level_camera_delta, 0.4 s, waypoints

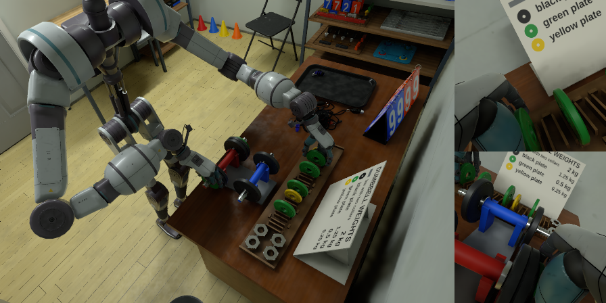R -160 991 715, 8 99 10, 81 0 -58, 59, tips 20 4 155, 21 112 157, 9 55 88. L 303 1030 824, -8 99 -12, -82 0 58, 57, tips 21 -4 154, 22 -109 155, 9 -54 81. Base. Camera 1090, -7 75 65, 100 9 0

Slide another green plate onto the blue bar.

R500480500501500499501t501499500i500501500m500500494 L500501499500500500486t502459495i504542494m500499497 B500500500
